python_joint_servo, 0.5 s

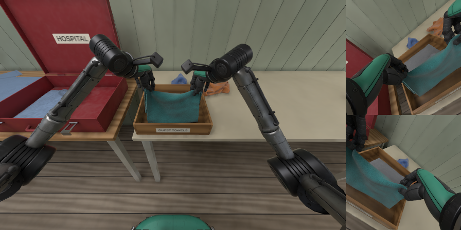R joints 53 23 -29 114 26 -95 33, 562 -92 198, 15 9 -98, 98 14 16, 0, tips 19 44 123, 24 59 127, 5 56 126, -12 49 122, -28 51 109. L joints 62 33 -39 114 37 -90 42, 563 95 214, 15 -10 -98, -98 13 -16, 0, tips 17 -49 121, 24 -59 126, 3 -57 126, -13 -50 122, -28 -52 109. Torso joints 220. Base. Head 0 36. Camera 154 0 473, 71 0 -70, 0 -100 0
right.servo_j([0.921, 0.402, -0.515, 1.989, 0.462, -1.652, 0.582])
right.gripper.move(0.000)
right.move_thumb(0.019, 0.044, 0.123)
right.move_index(0.024, 0.059, 0.127)
right.move_middle(0.005, 0.056, 0.126)
right.move_ring(-0.012, 0.049, 0.122)
right.move_little(-0.028, 0.051, 0.109)
left.servo_j([1.087, 0.573, -0.677, 1.982, 0.641, -1.578, 0.739])
left.gripper.move(0.000)
left.move_thumb(0.017, -0.049, 0.121)
left.move_index(0.024, -0.059, 0.126)
left.move_middle(0.003, -0.057, 0.126)
left.move_ring(-0.013, -0.050, 0.122)
left.move_little(-0.028, -0.052, 0.109)
torso.move(0.220)
base.move(0.000, 0.000, 0.000)
head.move(0.002, 0.628)

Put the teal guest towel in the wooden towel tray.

right.servo_j([0.849, 0.440, -0.528, 2.082, 0.494, -1.713, 0.631])
right.move_thumb(0.020, 0.076, 0.104)
right.move_index(0.019, 0.034, 0.115)
right.move_middle(0.005, 0.045, 0.120)
left.servo_j([1.016, 0.606, -0.683, 2.078, 0.663, -1.646, 0.786])
left.move_thumb(0.020, -0.075, 0.105)
left.move_index(0.019, -0.036, 0.115)
left.move_middle(0.005, -0.045, 0.119)
